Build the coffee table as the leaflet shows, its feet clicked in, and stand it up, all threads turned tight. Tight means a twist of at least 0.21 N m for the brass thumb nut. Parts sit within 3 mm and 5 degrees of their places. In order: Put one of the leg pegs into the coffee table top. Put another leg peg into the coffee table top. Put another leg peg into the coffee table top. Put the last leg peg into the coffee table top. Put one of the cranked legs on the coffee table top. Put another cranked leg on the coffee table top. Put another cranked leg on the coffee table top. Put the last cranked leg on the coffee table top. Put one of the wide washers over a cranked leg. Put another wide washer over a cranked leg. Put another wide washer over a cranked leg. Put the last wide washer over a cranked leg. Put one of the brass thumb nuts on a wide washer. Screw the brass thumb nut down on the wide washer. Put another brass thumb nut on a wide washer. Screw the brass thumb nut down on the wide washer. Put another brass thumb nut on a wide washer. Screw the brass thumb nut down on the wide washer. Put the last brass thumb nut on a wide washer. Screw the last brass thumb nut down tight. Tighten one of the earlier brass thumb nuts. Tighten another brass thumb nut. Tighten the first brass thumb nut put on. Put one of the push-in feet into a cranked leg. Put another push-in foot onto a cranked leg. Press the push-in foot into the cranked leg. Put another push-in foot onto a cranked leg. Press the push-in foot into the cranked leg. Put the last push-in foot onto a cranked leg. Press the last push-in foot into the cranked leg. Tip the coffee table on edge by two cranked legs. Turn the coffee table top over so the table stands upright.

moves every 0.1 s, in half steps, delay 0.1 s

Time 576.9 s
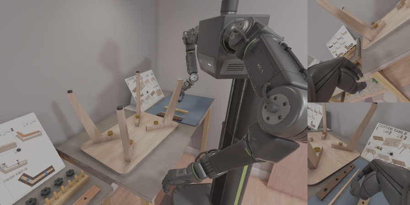C523 R546617537490591460405503530011t513519604i514547605m505537553r492535548l482535543e566506564 L515636361480598504595520475013t513473604i517448606m503448605r489448602l477446592e561539312

R383396444498470498500
R384396442497468497500
R386394439497466497500
R391394446497466497500
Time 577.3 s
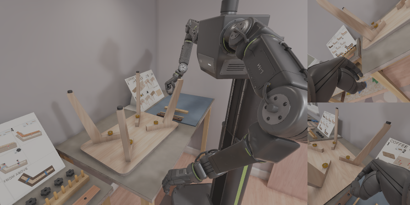C523 R527599528500590457401506513010t513519604i513547605m505537553r491536547l482535543e570491562 L515636361480598504595520475013t513473604i517448606m503448605r489448602l477446592e561539312

R393392456502468500500
R393394456504470501500e406388453
R393398446500468502500e368370429
R393400436496466501500e358368402
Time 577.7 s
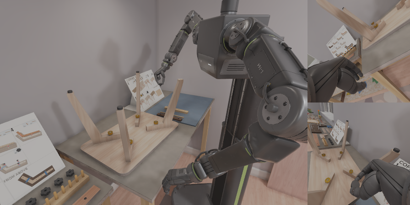C523 R509579523508591459400506494010t513519604i513547605m505537553r491536547l482535543e565479558 L515636361480598504595520475013t513473604i517448606m503448605r489448602l477446592e561539312

R392402434494464501500e373384389
R390402433494466501500e409412401
R389402435495468503500e443440422
R391402438495470503500e467462446
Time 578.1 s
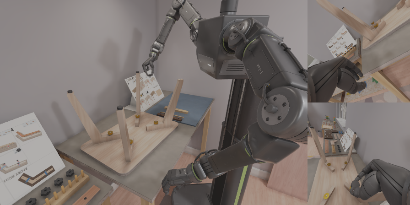C523 R491561513516590460404505474010t513519604i513547605m505537553r491536547l482535543e542459541 L514637360481598504595520475013t513473604i517448606m503448605r489448602l477446592e561539312

R388404441497470505500e477480464
R386404441497472505500e480494479
R384404440497474505500e477508491
R388408441497476503500e475518501
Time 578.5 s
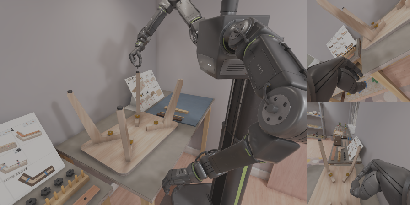C523 R473544502521590462410502457010t513519604i513547605m505537553r491536547l482535543e533454531 L515636361480598504595520475013t513473604i517448606m503448605r489448602l477446592e561539312

R419434458497482503500e484518509
R456466478e501512515
R483490494e513504517
Rt500508498i501491497m500501500e519502518
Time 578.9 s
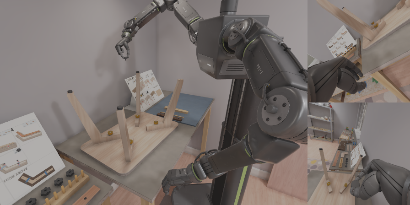C523 R458532494524590464416501446010t513519604i513547605m505537553r491536547l482535543e527456529 L514637360481598504595520475013t513473604i517448606m503448605r489448602l477446592e561539312

Rt500505499i501494498r500500501l500500501
Rm500500502r500500502
R495506497l501499502 L497508495
R497520497m500499502e519514516 L497522495e502512498
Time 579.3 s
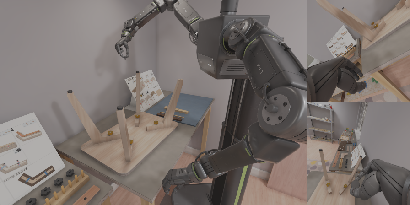C523 R458531495523590463416500446011t513519604i513548605m505538553r491536548l481535543e527457529 L515636361480598504595520475013t513473604i517448606m503448605r489448602l477446592e561539312

R496536499e519532516 L498540498e502530498
R496552499e519546516 L498554498e502546498
R496558499e517552516 L498560498e502552498
R497554497m500500501r500499501l500500501e519550514 L498556498e505548497
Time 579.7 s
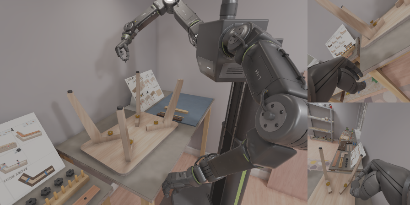C523 R458536495523590463416500446011t513519604i513547605m505537555r491536549l482534545e527461529 L515641360480598504595520475013t513473604i517448606m503448605r489448602l477446592e561543312

R497540497e522538513 L498542498e505536495
Re522520513
hold
hold
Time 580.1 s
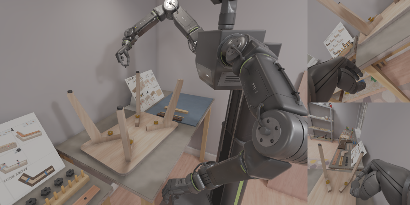C523 R458543494523590463416500446011t513519604i513547605m506537556r491535550l482534545e527469529 L515648360481598504595520475013t513473604i517448606m503448605r489448602l477446592e561550312

hold
hold
B497504494
B491511482
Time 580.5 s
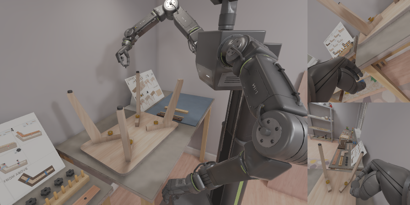C523 R458543495523590463415500447011t513519604i513547605m506537556r491535550l482534545e528469529 L515648361481598504595520474013t513473604i517448606m503448605r489448602l477446592e561551312

B485520468
B479528456
B474536446
B470543437
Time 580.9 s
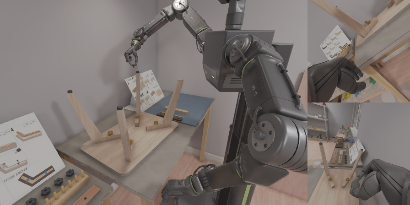C523 R475543499518590461409500458011t513519604i513547605m506537556r491535550l482534545e550468525 L515649359481598507591520463013t513473604i517448606m503448605r489448602l477446592e555550305

B469548430
R509502508500500500500 B467549426
B466548426
B466546428
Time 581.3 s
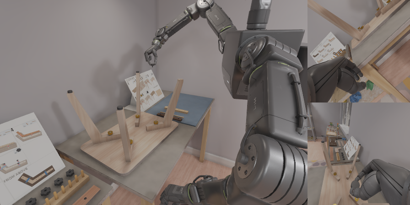C523 R502543500510590458403500476011t513519604i513547605m506537556r491535550l482534545e578469515 L514649355483598510582520446013t513473604i517448606m503448605r489448602l477446592e545551296

B468543432
B471540439
B476534448
B481527458
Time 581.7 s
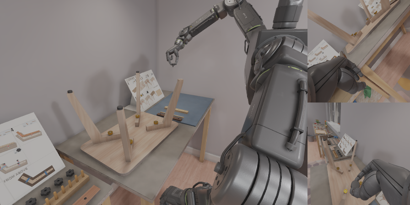C523 R531543497502590457400500496011t513519604i513547605m506537556r491535550l482534545e609469496 L514649353485598513570520431013t513473604i517448606m503448605r489448602l477446592e531551288

B486518471
B492509485
hold
hold
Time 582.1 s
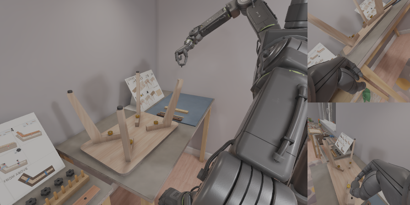C523 R541543494499590457400500503011t513519604i513547605m506537556r491535550l482534545e621469485 L513649352486598515564520426013t513473604i517448606m503448605r489448602l477446592e524551286

hold
hold
hold
hold
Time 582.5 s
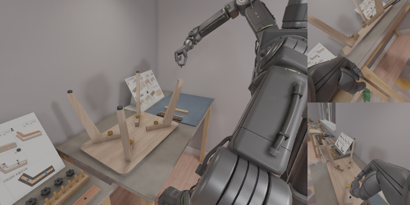C523 R541543495499590457400500503011t513519604i513547605m506537556r491535550l482534545e621469485 L513649352486598514564520426013t513473604i517448606m503448605r489448602l477446592e524551286

hold
hold
hold
R505526505496498507500e516526522
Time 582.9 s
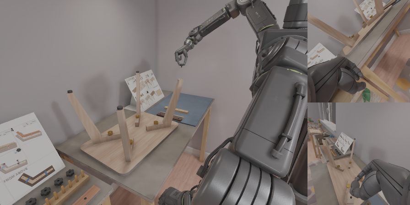C523 R541543495499590457400500503011t513519604i513547605m506537556r491535550l482534545e621469485 L513649352486598514564520426013t513473604i517448606m503448605r489448602l477446592e524551286

R507548508496498511500e528552543
R502564509497498505500e513556544
R496566507501500496500e490540528
R495558505504502493500e478526516
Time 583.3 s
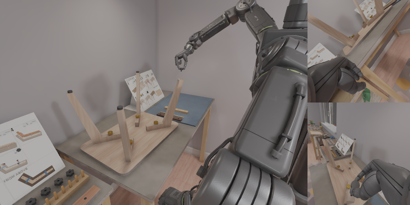C523 R541551496496589455400497502011t513519604i513547605m506537556r491535550l482534545e624475490 L513649352486598514564520426013t513473604i517448606m503448605r489448602l477446592e524551286

R496548499503502495500e483518511
R498528498e492512507
hold
R504506499
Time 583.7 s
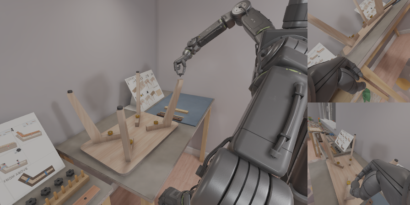C523 R540558496499590456400500503011t513519604i513547605m506537556r491535550l482534545e621480493 L513649352486598514564520426013t513473604i517448606m503448605r489448602l477446592e524551286

hold
R502502498
hold
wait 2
R506500499
